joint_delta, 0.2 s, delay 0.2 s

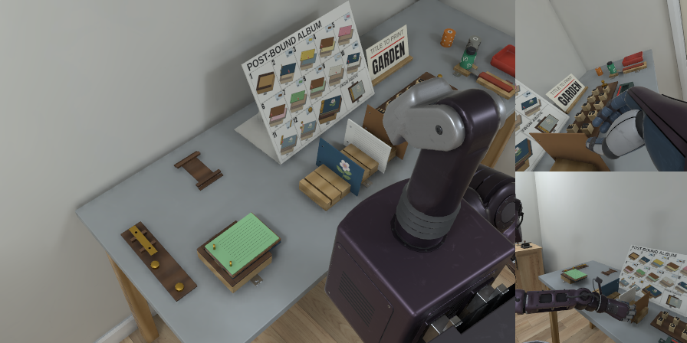R joints -23 34 19 93 -13 -18 131, 422 -491 918, 90 16 -41, 18 -98 0, 15, tips 13 26 105, 18 53 105, 3 53 105, -11 53 102, -23 55 92. Torso joints 770. Base. Camera -155 359 1895, 55 -34 -77, -53 -85 0

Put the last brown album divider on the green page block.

R545502473466507498494500t500500500i500500500r500500500l500500500 B500500500
